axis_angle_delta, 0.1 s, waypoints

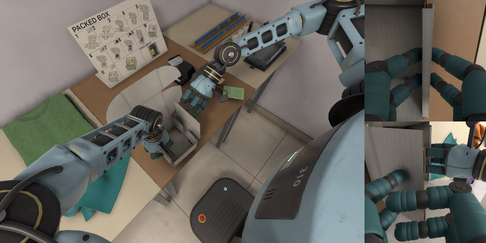R 426 -38 184, 5 76 -65, 4 64 76, 0, tips 18 -30 131, 19 -22 84, -19 -21 85, -19 -30 131. L 433 93 71, 0 -4 -100, 6 100 -4, 3, tips 19 10 131, 19 -8 130, -19 -9 129, -19 10 131. Base. Camera 209 185 654, 37 -35 -86, -72 -70 -2

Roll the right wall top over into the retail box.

right position: 0.0 2.4 -1.5; rotation: -1.00 0.03 0.02 3.8; thumb: 0.0 0.1 0.0; index: 0.0 0.0 0.0; middle: 0.0 0.0 0.1; ring: 0.0 0.0 0.0
left position: 0.0 0.1 -0.2; rotation: -0.99 0.12 0.00 3.6; gripper: 0.0; thumb: 0.0 -1.6 -0.8; index: 0.0 2.6 -1.5; middle: 0.0 2.5 -1.5; ring: 0.0 -2.7 -1.6
base: 0.0 0.0 0.0
